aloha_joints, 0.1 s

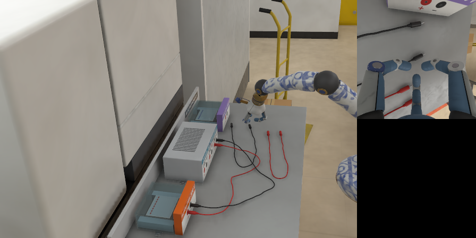R joints -19 44 -48 85 19 40 95, 638 -204 66, 26 -40 -88, -54 -82 20, 24, tips 0 -20 133, 17 10 132, -18 10 132. Torso joints 509. Base. Camera 363 1726 1109, 28 -84 -47, -96 -28 -7
[-0.324, 0.774, -0.830, 1.488, 0.332, 0.698, 1.662, 0.17, 0.000, -0.020, 0.133, 0.017, 0.010, 0.132, -0.018, 0.010, 0.132, 0.509, 0.000, 0.000, 0.000]

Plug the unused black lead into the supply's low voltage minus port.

[-0.323, 0.880, -0.874, 1.391, 0.345, 0.800, 1.811, 0.18, 0.000, -0.020, 0.133, 0.017, 0.010, 0.133, -0.018, 0.010, 0.132, 0.509, 0.000, 0.000, 0.000]
